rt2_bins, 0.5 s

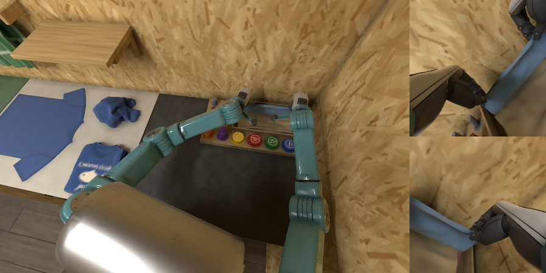R 795 -138 111, 40 2 -92, 91 6 40, 0, tips 14 37 125, 21 49 125, 4 47 125. L 735 58 108, 39 2 -92, -92 -6 -39, 0, tips 16 -36 125, 21 -50 126, 5 -48 126. Base. Camera 195 -59 781, 40 27 -88, 46 -89 -6

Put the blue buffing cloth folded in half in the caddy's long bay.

0 110 123 107 128 142 122 255 128 128 128 128 128 128 128 128 128 111 123 108 128 139 123 255 128 128 128 128 128 128 128 128 128 128 128 128
